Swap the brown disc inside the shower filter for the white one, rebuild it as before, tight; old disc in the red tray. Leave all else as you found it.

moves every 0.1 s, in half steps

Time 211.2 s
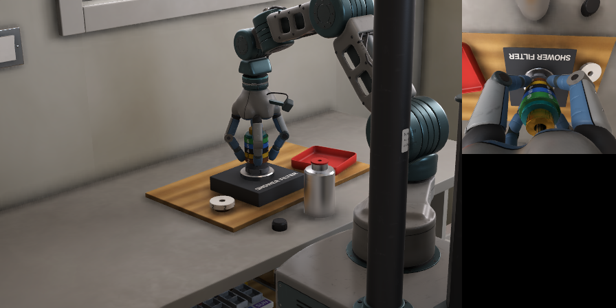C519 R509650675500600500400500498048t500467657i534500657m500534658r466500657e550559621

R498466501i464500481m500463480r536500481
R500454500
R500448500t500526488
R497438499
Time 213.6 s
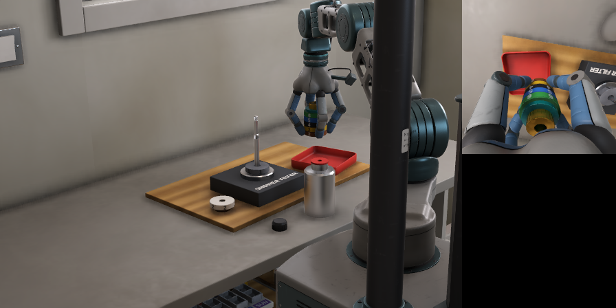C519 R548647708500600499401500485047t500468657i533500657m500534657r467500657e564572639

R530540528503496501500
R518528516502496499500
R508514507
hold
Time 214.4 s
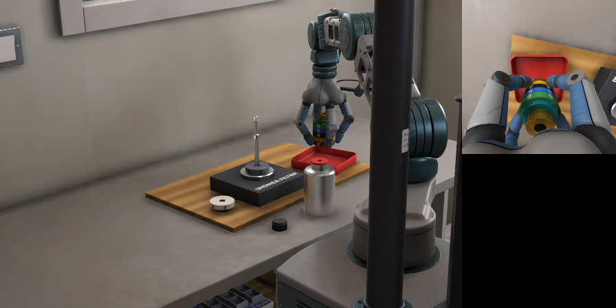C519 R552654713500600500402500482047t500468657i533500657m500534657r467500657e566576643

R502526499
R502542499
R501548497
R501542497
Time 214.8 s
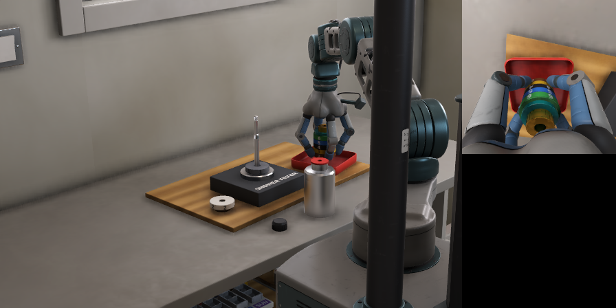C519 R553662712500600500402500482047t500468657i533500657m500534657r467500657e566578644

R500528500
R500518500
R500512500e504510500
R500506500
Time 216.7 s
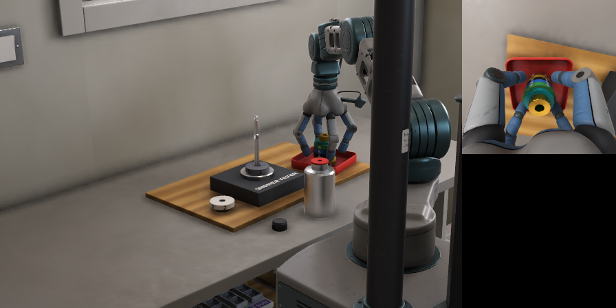C519 R553660712500600500402500482071t500455658i545500657m500545658r456500658e566578643

R499398498t500499500i501500500m500501500r499500500
R495390494
R484392483
R468398468500502500500
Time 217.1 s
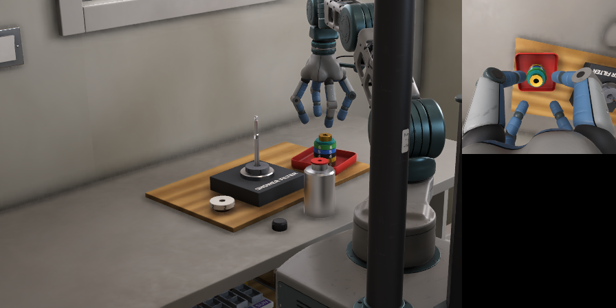C519 R551636710500600501402500482073t500454658i545500657m500546658r455500658e565571640

R452410454
R440422441e483460457
R433436434e484462455
R429448427
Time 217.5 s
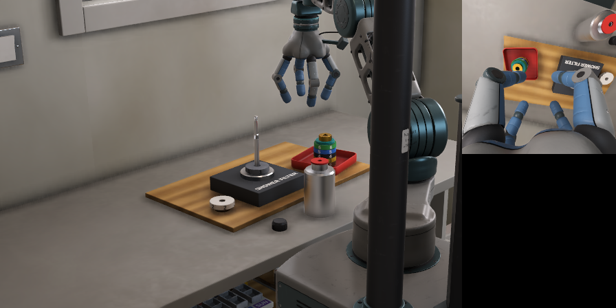C519 R540622700500600501401500483073t500454658i545500657m500546658r455500658e562562630

R423458423497502499500
R420468420
R418480421
R420490420
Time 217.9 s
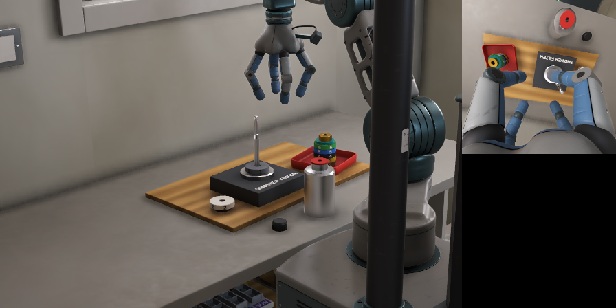C519 R521614681500600500401500484073t500454658i545500657m500546658r455500658e557554619

R419500418
R417512419
R420526422498502501500
R424538425
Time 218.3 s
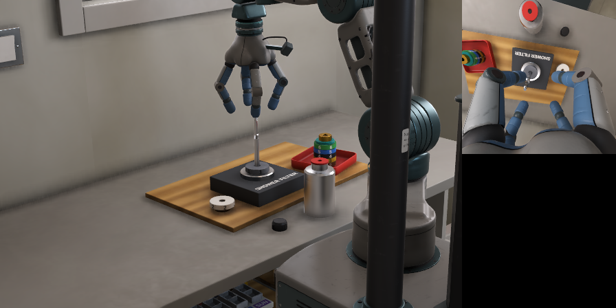C519 R505618664500600500401500485073t500454658i545500657m500546658r455500658e553551611

R430554429
R435568435
R445584446
R457596458501502502500e475518503
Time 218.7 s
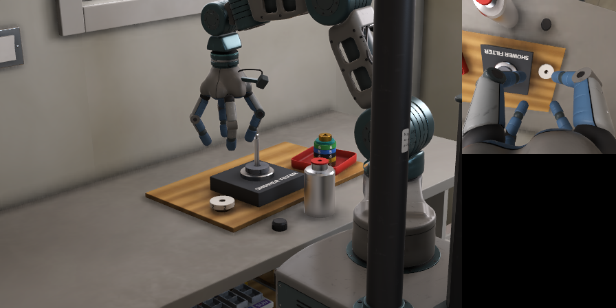C519 R493631653501600500401500485073t500454658i545500657m500546658r455500658e547551608

R471600469
R485596482
R492578493
R497552497
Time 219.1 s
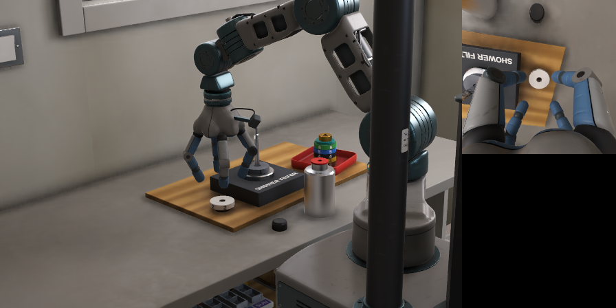C519 R488652648500600500401500486073t500454658i545500657m500546658r455500658e541555610

R500526500
R500510500500502500500
hold
hold
hold
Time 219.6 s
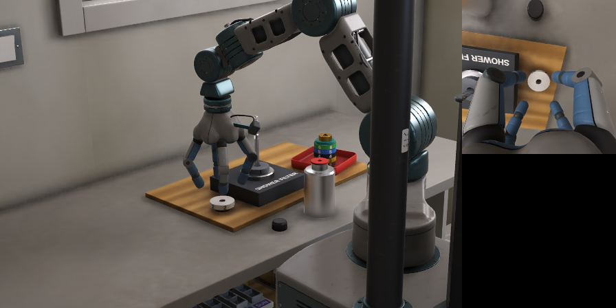C519 R488654648500600500401500487073t500454658i545500657m500546658r455500658e540556611

R502514499
R500532500
R500544500
R500548500500498500500t500506500i494500500m500494500r506500500
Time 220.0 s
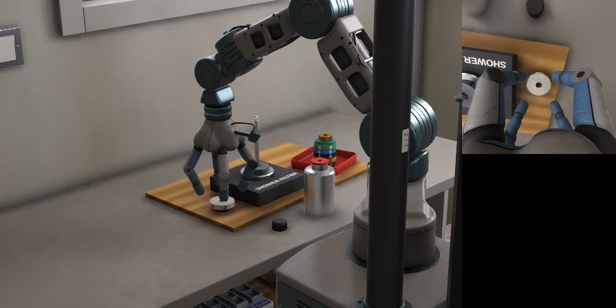C519 R488658648500600500401500487073t500454658i545500657m500546658r455500658e539558612

R500538500t500512500i488500500m500488500r512500500
R500524500t500512500i488500500m500488500r512500500
R500510500t500503499i496500499m500495499r504500499
Rt500506497i489500496m500489496r511500496
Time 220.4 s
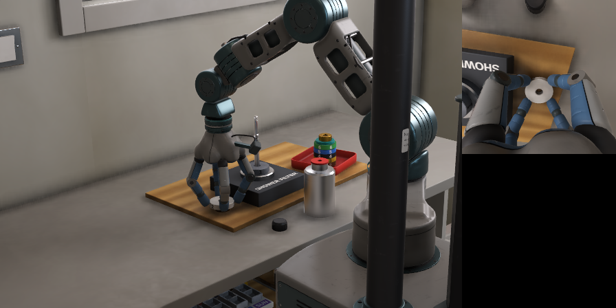C519 R488665648500600500401500486052t500465658i536500658m500536658r465500658e537559613

Rt500512496i481500493m500481493r519500493
Rt500515495i477500491m500477491r523500491
hold
R500498500
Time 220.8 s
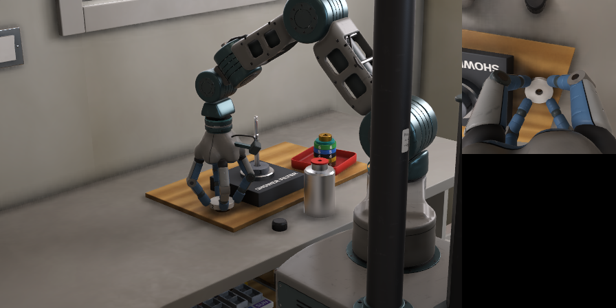C519 R488665648500600500401500486049t500467656i534500657m500534657r466500657e537560613

R500486500
R500466500
R500440500500496500500
R503420501500494500500
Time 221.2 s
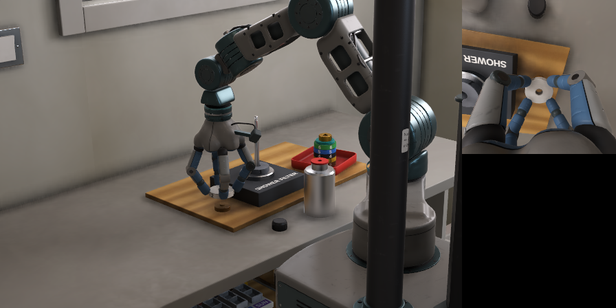C519 R488656648500600500401500484049t500467656i534500657m500534657r466500657e539557612

R504406505500492500500
R508400512500490500500
R514400520500490500500
R521404528499492498500
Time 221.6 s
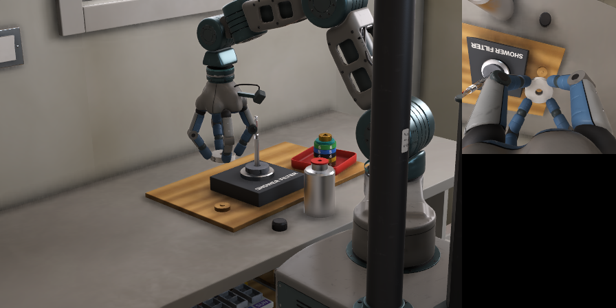C519 R490636651499600501402500478049t500467656i534500657m500534657r467500657e545552608

R529410540499492498500
R537420551499490498500
R546436562500490500500
R554454570500492500500e518512529
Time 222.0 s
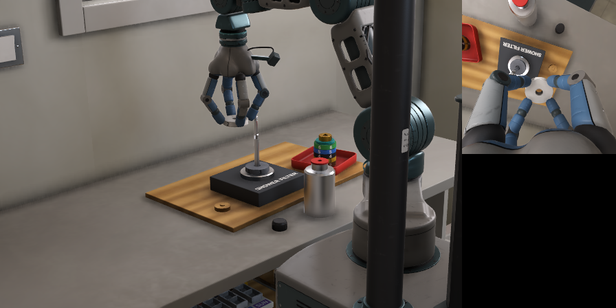C519 R499620662500600500404500472049t500467656i534500657m500534657r467500657e549550609

R555474572500492500500
R550492567500490500500
R536504550500490500500
R523508531500492500500
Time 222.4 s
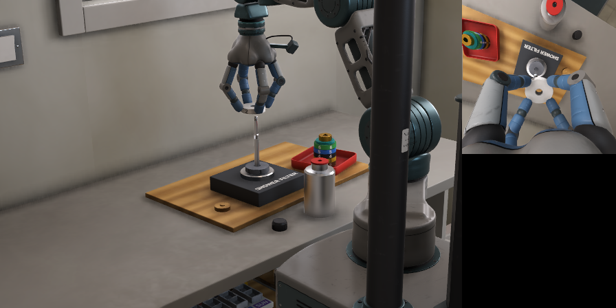C519 R508618674500600500406499465049t500467656i534500657m500534657r467500657e552553616

R511506515
hold
R498500501502500499500
hold
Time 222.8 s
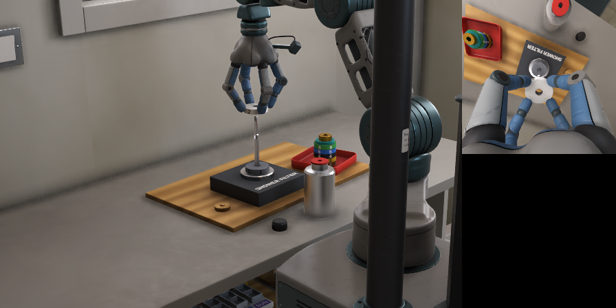C519 R509619675500600500407500464049t500467656i534500657m500534657r467500657e552554617

hold
hold
R500510500
R500522500
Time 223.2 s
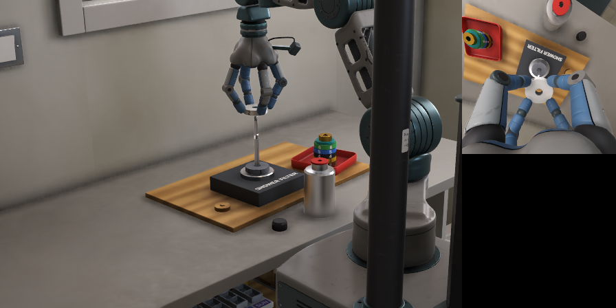C519 R509620675500600500407500464049t500467656i534500657m500534657r467500657e551554617

R502532499
R500538500
R500546500
R500552500
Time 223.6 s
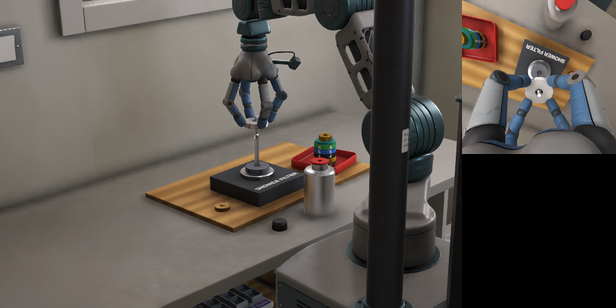C519 R509629675500600500407500464049t500467656i534500657m500534657r467500657e551555618

R502554499
R499554498
R500556500
R500554500
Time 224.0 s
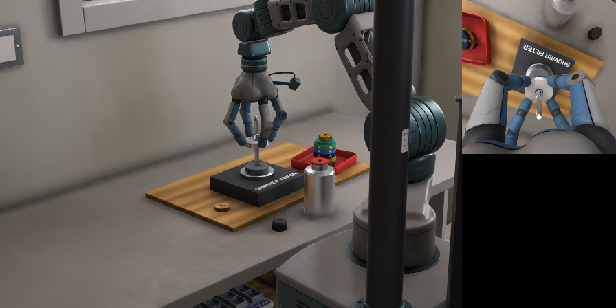C519 R509641675500600500407500464049t500467656i534500657m500534657r467500657e551557619

R500552500
R500546500
R500536500
R500522500
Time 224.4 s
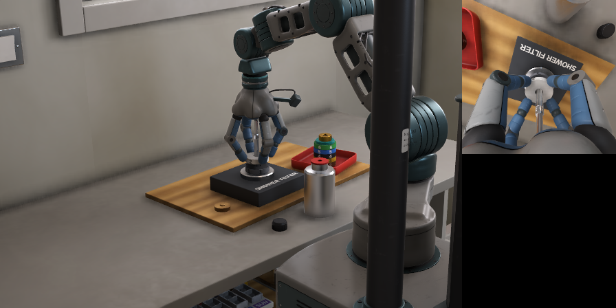C519 R509650676500600500407500464049t500467656i534500657m500534657r467500657e550559621

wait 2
R500500500
Ri478499491r521499491
Ri478499491r521499491
Rt500506498i489499496m500489496r511499496
R500498500t500501500i501500500m500499500r500500501
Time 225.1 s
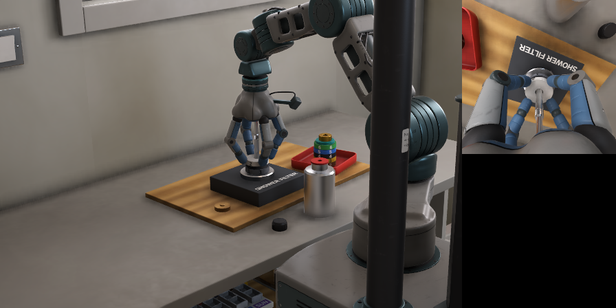C519 R509650675500600500407500464049t500466656i534500657m500534657r466500657e550559621

Rt500498500i502500500m500502500r498500500
Rt500496500i504500500m500504500r496500500
R500498500t500491500i509500500m500509500r491500500
Rt500491500i509500500m500509500r491500500
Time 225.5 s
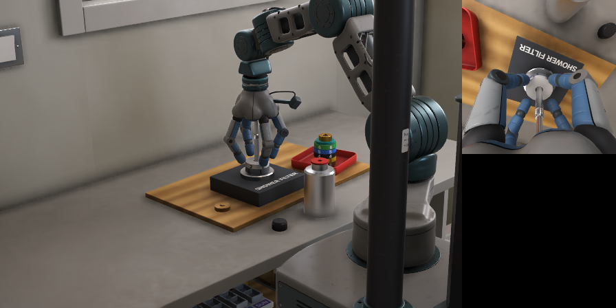C519 R509650675500600500407500464059t500461657i539500657m500539657r461500657e550559621

R500488500
R500472500
R500448500
R500424500t500499500
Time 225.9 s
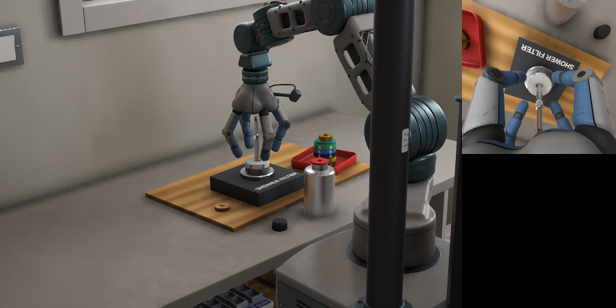C519 R509644675500600500407500464072t500455657i545500657m500545657r455500657e550557620

R500406500
R500398500e506490489
R500406500
R503424503499504498500
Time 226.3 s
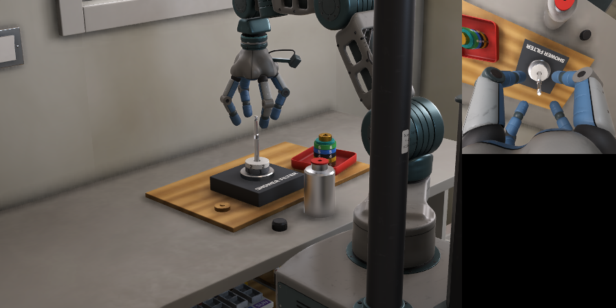C519 R509624675500600501407500464073t500454657i546500657m500546657r455500657e552555617

R514446511497506499500
R526470523498506501500
R547492540500506500500
R564512554500508500500
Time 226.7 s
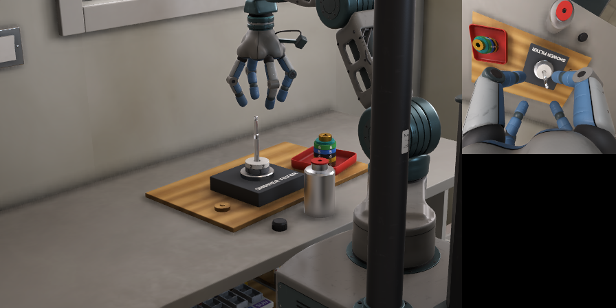C519 R514617680500600500405500468073t500454657i546500657m500546657r455500657e553555619

R573530563500508500500
R576542566500506500500
R577548564500506500500
R574552561502506499500
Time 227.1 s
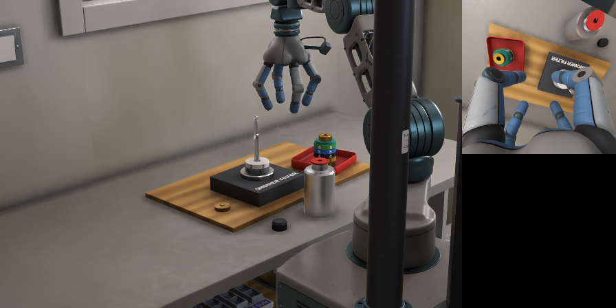C519 R528623692500600499404500472073t500454657i546500657m500546657r455500657e558559627

R572556562502506499500
R571558560502508499500
R569558559502508499500
R563556552502506499500
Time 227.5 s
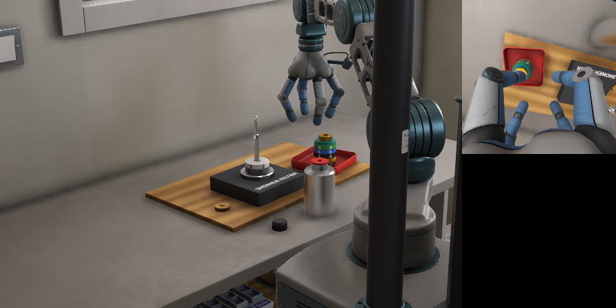C519 R543635704500600500403500477073t500454657i546500657m500546657r455500657e563567636

R548550542502506499500
R533540529500506500500
R518524516500506500500
hold
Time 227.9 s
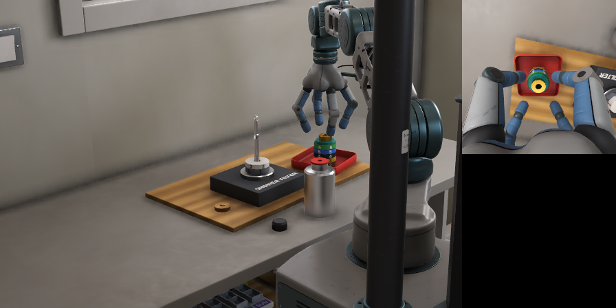C519 R553645712500600499402500482073t500454657i546500657m500546657r455500657e565574642

hold
R497500499
hold
hold
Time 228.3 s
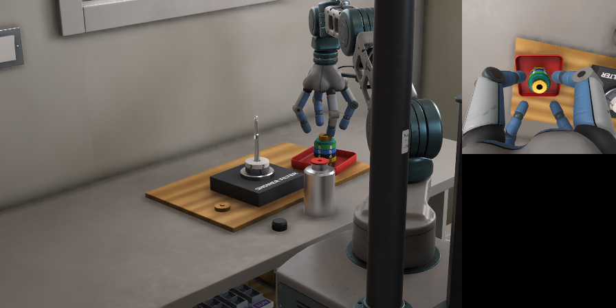C519 R553645713500600499402500482073t500454657i546500657m500546657r455500657e565574642

hold
R499514498
R499530498e507510501
R502552499
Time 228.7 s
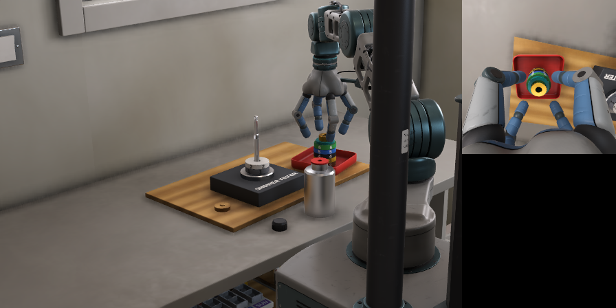C519 R553649712500600499402500482073t500454657i546500657m500546657r455500657e565574642

R502566499
R499568498
R497556499t500504500i495500500m500495500r505500500
R502538499t500511500i489500500m500489500r511500500
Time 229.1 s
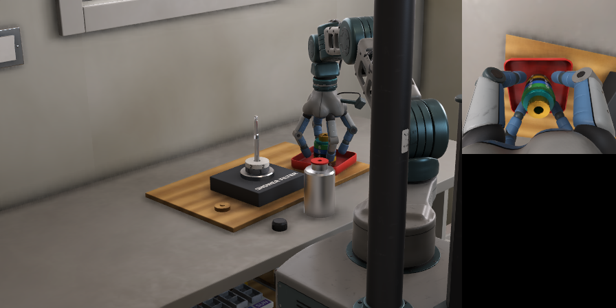C519 R553662712500600499402500482068t500457657i543500657m500543657r457500657e566578644

R503522501t500511500i489500500m500489500r511500500
R500510500t500510500i489500500m500489500r510500500
Rt500502500i496500499m500495499r505500499
Rt500505497i489500496m500488495r513500495
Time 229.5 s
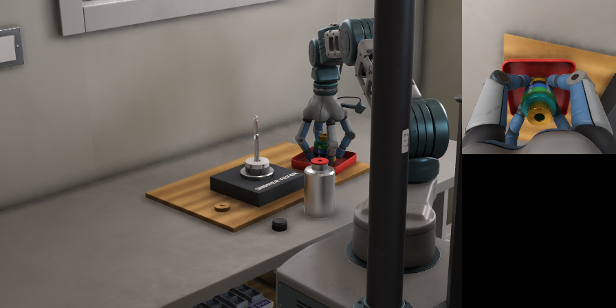C519 R553664712500600500402500482051t500465657i535500657m500535658r465500658e566579644

Rt500511495i481500492m500480491r521500491
Rt500512495i480500492m500479491r522500491
R500496500r521500491
R500484500m500480492
R500466500502498499500
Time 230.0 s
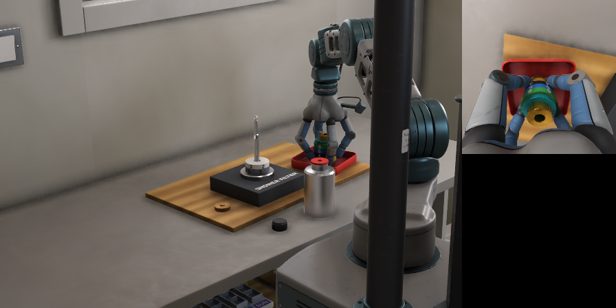C519 R553663712500600499402500482049t500466656i534500656m500534657r466500657e566579644

R498440496502484499500
R492420493500468500500
R480404485500460500500
R469400475498460501500
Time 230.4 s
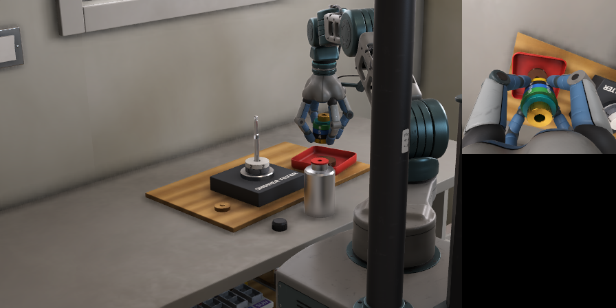C519 R551648711500600500407500464049t500466656i534500656m500534657r466500657e565573640

R454406462498460501500
R443418451500460500500
R432430443500460500500e483464457
R428438438500462500500e482470460
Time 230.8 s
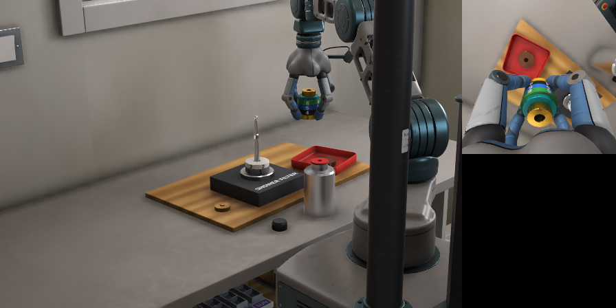C519 R542633703500600501419500442049t500466656i534500656m500534657r466500657e562564632

R424450436497462499500
R421458433497460499500
R416466431500460500500
R418472432500460500500
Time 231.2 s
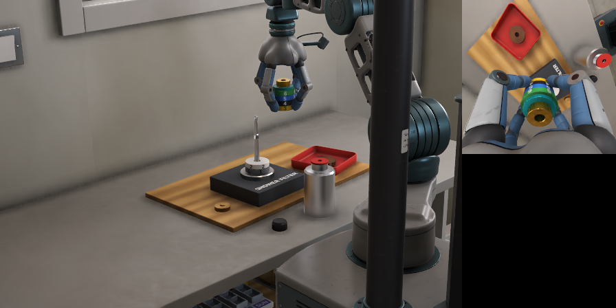C519 R525623689500600500439500421049t500466656i534500656m500534657r466500657e557558623

R428482438498462501500
R438492451498460501500
R457500464500460500500
R474504477500464500500
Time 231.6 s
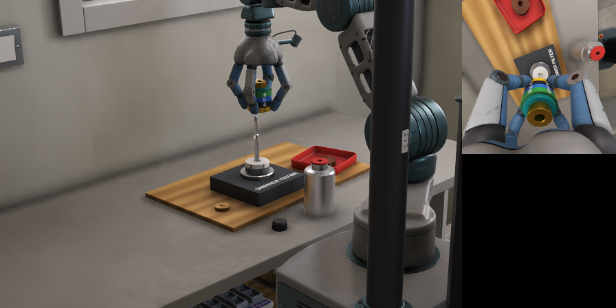C519 R510620677500600500467500406049t500466656i534500656m500534657r466500657e553556618

R488504488498478501500
hold
hold
R500498500500500500500
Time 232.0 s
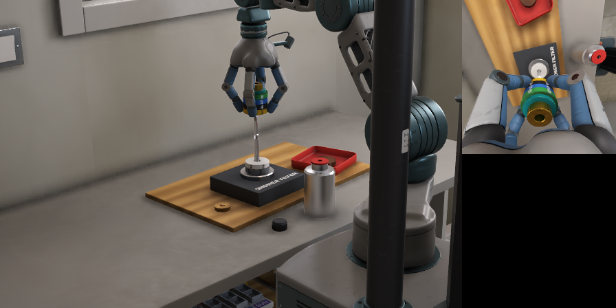C519 R509620675500600500477500403049t500466656i534500656m500534657r466500657e552556618

hold
hold
hold
R500510500
R500522500
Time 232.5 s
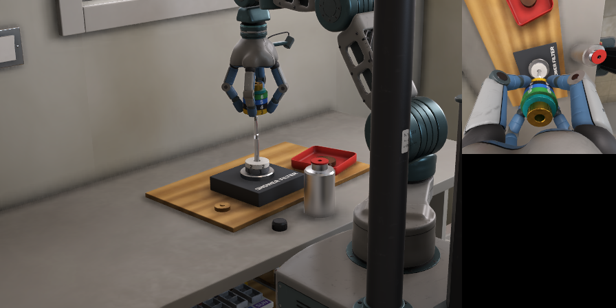C519 R509621675500600500477500403049t500466656i534500656m500534657r466500657e552556618

R500532500
R500534500
R502540499
R502546499
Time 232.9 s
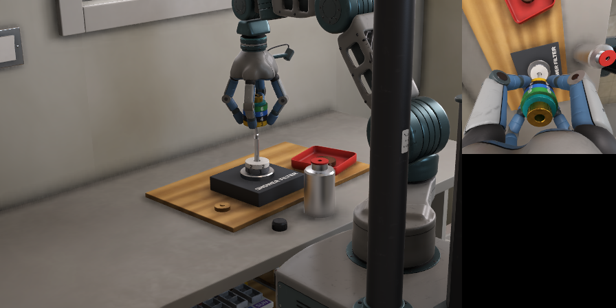C519 R509629675500600500477500403049t500466656i534500656m500534657r466500657e552557618

R500550500
R500550500
R500550500
R500550500t500510497i480499492r521499492e501516506
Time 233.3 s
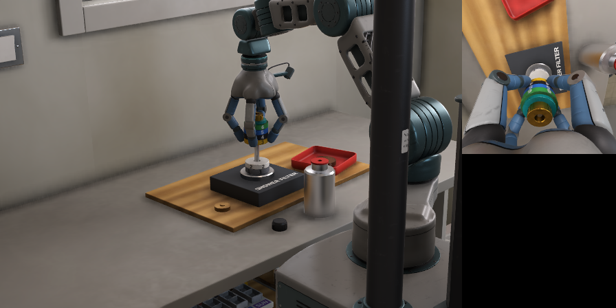C519 R509638675500600499477500403049t500466656i534500656m500534657r466500657e552559620

R500546500
R500542500
R502534499
R500524500
